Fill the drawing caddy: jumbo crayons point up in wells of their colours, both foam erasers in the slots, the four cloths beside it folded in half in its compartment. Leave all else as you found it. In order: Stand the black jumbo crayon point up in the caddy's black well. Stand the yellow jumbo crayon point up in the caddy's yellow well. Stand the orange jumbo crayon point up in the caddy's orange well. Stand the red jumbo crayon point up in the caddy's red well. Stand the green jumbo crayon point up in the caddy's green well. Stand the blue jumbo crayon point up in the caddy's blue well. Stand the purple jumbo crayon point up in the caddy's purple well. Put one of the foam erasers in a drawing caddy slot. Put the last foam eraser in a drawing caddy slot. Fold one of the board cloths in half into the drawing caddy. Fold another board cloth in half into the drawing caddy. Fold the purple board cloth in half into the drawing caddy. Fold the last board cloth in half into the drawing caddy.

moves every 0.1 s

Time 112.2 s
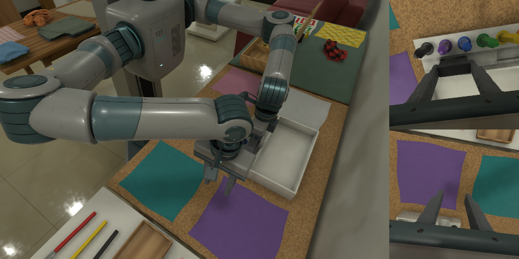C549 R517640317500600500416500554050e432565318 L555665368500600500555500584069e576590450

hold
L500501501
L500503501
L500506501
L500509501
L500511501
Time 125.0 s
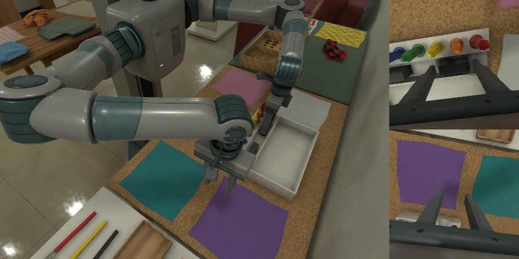C549 R517640317500600500416500554050e432566318 L575666399500600500555500583086e595590481

L500452501
L499446501
L499449501
L499464502
hold
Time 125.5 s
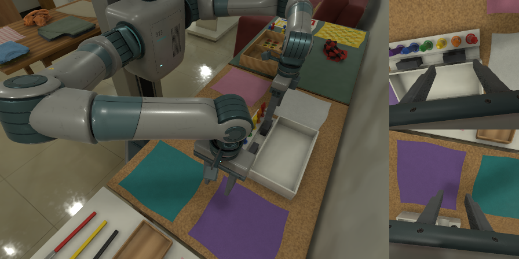C549 R517640317500600500416500554050e432566318 L575647399500600500555500583086e594579482

L500494502
hold
hold
hold
R500499513 L501498509500497500497
R501499525 L502498517500493500493
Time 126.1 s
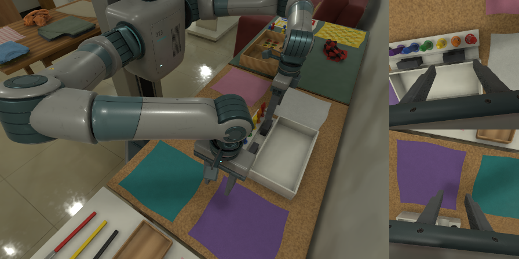C549 R517640318500600500416500554050e432566318 L575646399500600500555500584084e594578483

R503498542 L504498528500488500500
R504498554500501500500 L505497536500484500496
R504498561e516488504 L506497541500483500500
R503499563500501500497e519486505 L506497543500482500496
R503499563500501500500e523485507 L506497543500482500500
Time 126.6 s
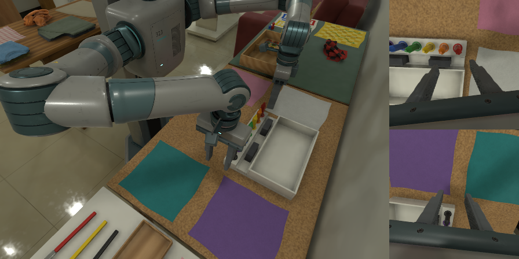C549 R518640339500600499416500555046e436562319 L577646413501600500535500594071e598577496

R503499563e527486508 L506497543500482500496
R504499563501501500500e530486509 L507496542500482501500
R504498563e532485510 L507496542500482501496
R503499563501501500500e535485512 L506497542501482501500
R503499563e538484515 L505497543501482500495
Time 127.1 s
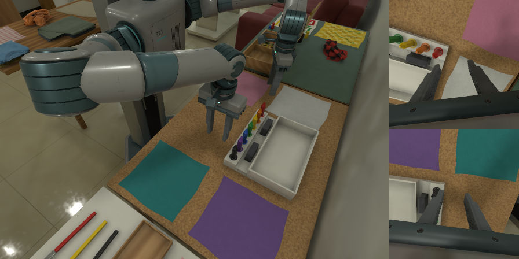C549 R520640366500600499417501556047e448555324 L580644431500600499509501600063e600576514

R503499563501501500500e541483518 L505497543501482500500
R504499563 L506496542500482500496
R506500563501501500500 L506497542500482500500
R508502562 L506497542501482500496
R511505561501501500500e553487531 L506497542501482500500e495499541
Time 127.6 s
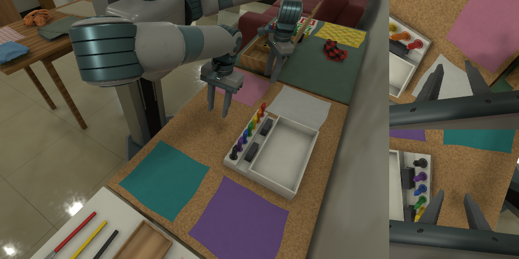C549 R522640392500600499418500557047e467547333 L583643449501600499482501598050e600576532

R515507559e554489535 L506497542501482500496e494499541
R518509558 L504498542500482500500e492500542
R520510557 L502500542500482500500
R521511557501501500500 L499504541500482500500
R521511557 L497508541501482500500
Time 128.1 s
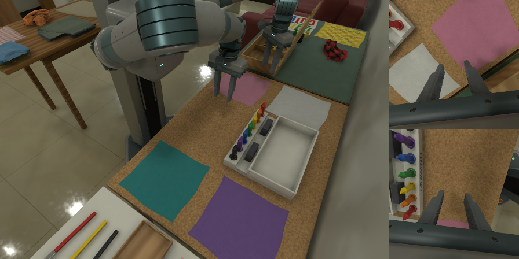C549 R530644417499600499418500558047e490543350 L585644467501600499457501590046e596576551

R521511557500501499500e549503547 L493512542501482501500
R521511556e545503548 L490515542501482501500
R522511556500501499500e542505549 L488517543500482500500
R522512556e540509550 L487519542500482500500
R521516554e537513548 L487521541500482500500
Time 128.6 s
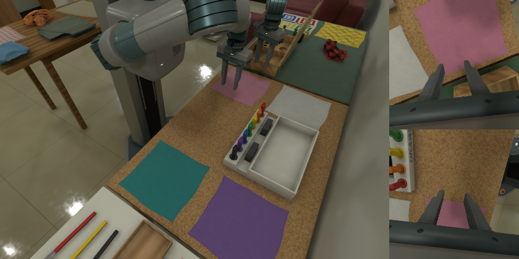C549 R539649441499600499419500559047e510545371 L581650485501600500434501575046e590582569

R520521551e535517547 L487523539501483500500
R518527543e531521541 L488526535501485500500
R515531535 L490526528501488500500
R511530523 L493524518
R507525514 L496520508500497500500
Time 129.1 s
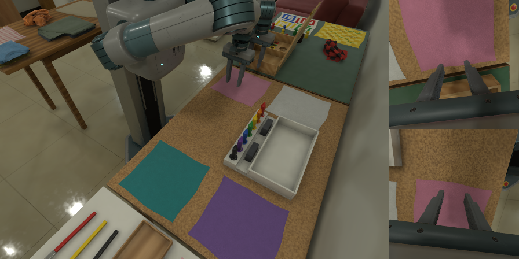C549 R547661459499600499419500559047e522553389 L577661499500600500420500560046e583589582

R503516506 L498513502
hold
R499502501
hold
hold
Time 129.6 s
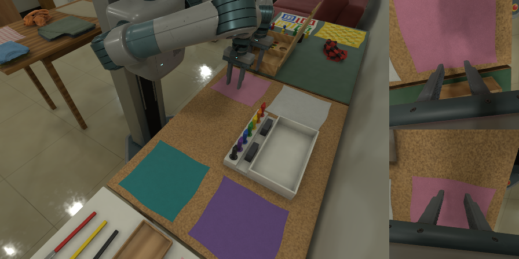C549 R548665461500600499419500559047e524556391 L577665499500600500420500560046e583591583

hold
hold
hold
R498499498 L498499498
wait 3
R499499500
hold
hold
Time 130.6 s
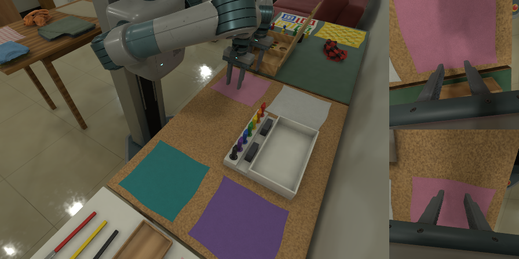C549 R548665461500600499419500559047e524556391 L576665499500600500420500560046e583590583

R499511500 L499511500
R499523500 L498523500
R498531500 L498531500
R499531500 L499530500
R498524500 L499523500
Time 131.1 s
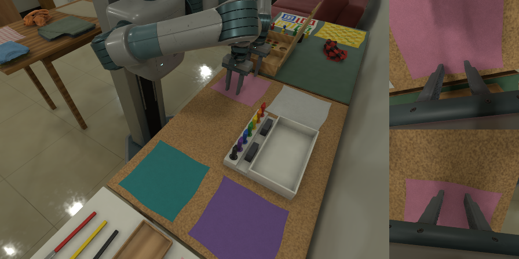C549 R548675461500600499419500559047e527561392 L576675499500600500420500560046e584594582

R498516499 L499515500
R498509500 L498509500
R499505500 L499505499
R499503500 L499503500
hold
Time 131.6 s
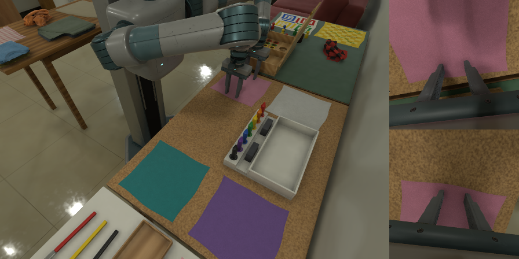C549 R547679461500600499419500559047e528564393 L576679499500600500420500560046e584596582

R499500500500501500497 L499500500500500500497
R499500500500501500492 L499500500500500500492
hold
hold
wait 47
R499500500500500499493 L499500500500500500494
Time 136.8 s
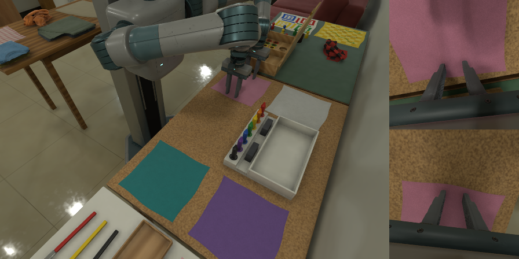C549 R547679461500600499420500560039e528565393 L576679499500600500420500560039e584596582

hold
hold
L499500500500500500497
hold
hold
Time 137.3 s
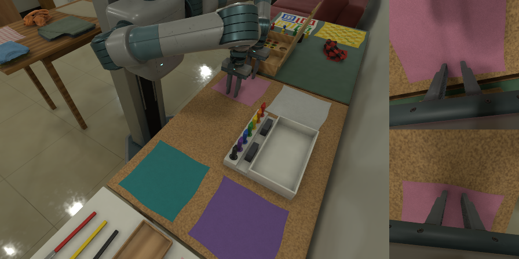C549 R547679461500600500420500560032e528564393 L576679499500600500420500560030e584596582

R499500499500500500494 L499500500500500500496
hold
L499500500500500500497
R499500499500500500497
hold
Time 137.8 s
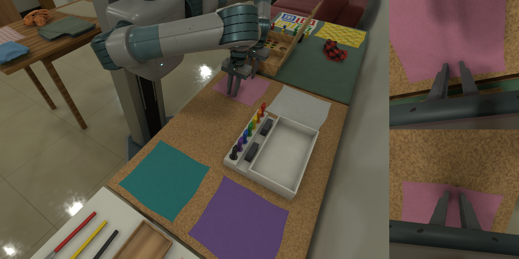C549 R547679461500600500420500560023e528564393 L576679499500600500420500560024e584596582

hold
R499500500500500500496 L499500500500499500495
Le500497498
R499500500500500499497
hold
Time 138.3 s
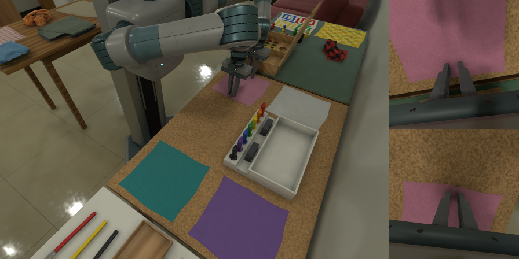C549 R547679461500600500420500560017e528565393 L576679499500600500419500559019e584595582

hold
hold
hold
R499500500500499500496 L499500500500500500494
hold
R499500500500500500497
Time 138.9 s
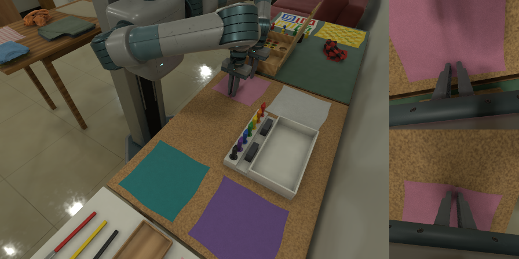C549 R547679461500600500420500559013e528564393 L576679499500600500419500559013e584595582

L499500500500500500497
hold
hold
R499500500500500500496 L499500500500500499496
hold
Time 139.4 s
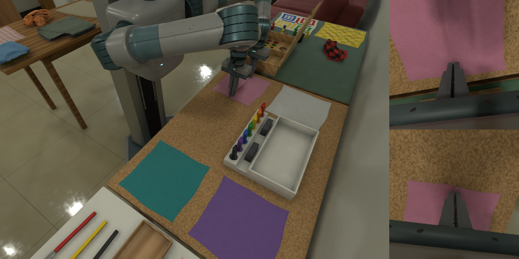C549 R547679461500600500420500560003e528564393 L576679499500600500419500559003e584595582

R499500499500500500497 L498500500500500500497
hold
hold
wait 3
L499496499
L499492499500500500540
